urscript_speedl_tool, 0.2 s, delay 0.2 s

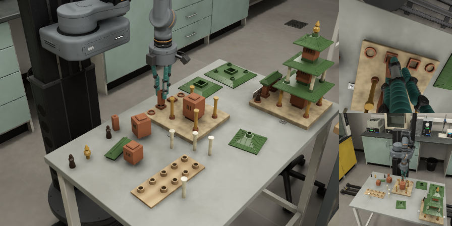R -21 777 1269, 0 100 0, -30 0 95, 24. Camera 856, 0 57 82, 100 0 0

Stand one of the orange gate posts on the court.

speedl(in_tool([0.003, -0.001, 0.025, 0.00, 0.00, 0.00]), a=5)
rq_move(214)
